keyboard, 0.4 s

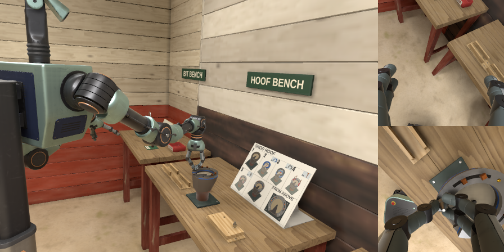R 54 498 1244, 0 100 0, 99 0 -16, 1, tips 0 -10 145, 12 9 145, -12 8 146. L -456 395 1395, 33 75 58, 95 -25 -21, 126, tips 0 75 145, 12 -74 147, -12 -74 147. Base. Camera 675, 1 22 97, 100 -4 0

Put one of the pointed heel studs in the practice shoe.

R> d1 w2 e45 x1 L> x1
